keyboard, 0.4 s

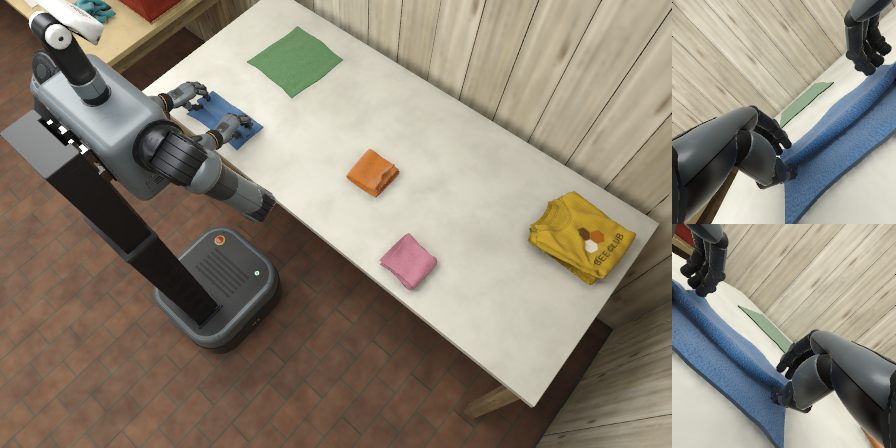R -395 1397 1059, 34 87 37, 44 -49 75, 23, tips 17 27 124, 25 67 125, 6 66 125, -14 67 121. L -544 1396 1186, 32 87 38, -65 49 -58, 23, tips 17 -27 124, 25 -66 125, 6 -66 125, -14 -67 121. Base. Camera 2230, -4 90 44, 100 4 0

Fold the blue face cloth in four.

R> d1 r3 w1 k8 j7 z16 thumb 0 -11 0 index 2 15 0 middle 0 17 -1 ring -1 13 0 L> d1 r4 w1 k8 j7 z16 thumb 0 13 0 index 2 -16 0 middle 0 -16 0 ring -1 -12 0
